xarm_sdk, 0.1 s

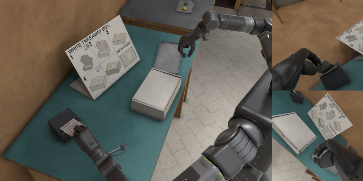R 491 -235 195, -9 -6 -99, 86 50 -11, 6, tips 15 36 124, 23 57 125, 6 58 125, -10 40 66, -22 39 60. L 590 420 118, 90 -6 -42, -42 3 -91, 0, tips 15 -43 124, 23 -54 125, 6 -53 125, -10 -43 56, -22 -42 51. Base. Camera -42 750 1065, 46 -51 -72, -75 -67 -1
right.set_servo_cartesian([491.1, -234.8, 195.1, -173.9, 0.5, 120.3])
right.set_gripper_position(52)
right.move_thumb(15.2, 36.5, 124.1)
right.move_index(23.4, 57.1, 125.3)
right.move_middle(6.2, 57.7, 125.5)
right.move_ring(-9.7, 40.4, 66.3)
right.move_little(-21.6, 39.4, 60.0)
left.set_servo_cartesian([589.7, 420.5, 118.5, -115.0, 0.3, -93.8])
left.set_gripper_position(0)
left.move_thumb(14.6, -42.5, 124.1)
left.move_index(22.8, -54.2, 125.1)
left.move_middle(5.7, -53.2, 125.1)
left.move_ring(-10.0, -42.8, 56.1)
left.move_little(-22.0, -41.9, 51.0)
base.move(0.0, 0.0, 0.0)

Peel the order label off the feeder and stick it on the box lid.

right.set_servo_cartesian([539.9, -200.1, 186.1, -171.4, 0.8, 128.3])
right.set_gripper_position(54)
right.move_thumb(15.2, 36.2, 124.2)
right.move_index(23.5, 56.7, 125.7)
right.move_middle(6.1, 57.0, 125.5)
right.move_ring(-9.7, 40.0, 66.1)
right.move_little(-21.4, 39.0, 59.8)
left.set_servo_cartesian([566.8, 422.4, 147.0, -114.9, 0.3, -93.9])
left.move_thumb(15.8, -52.4, 120.5)
left.move_index(22.6, -49.7, 123.9)
left.move_middle(5.4, -47.9, 122.5)
left.move_ring(-10.2, -42.4, 55.8)
left.move_little(-21.6, -41.9, 50.9)
base.move(0.1, 0.0, 0.0)
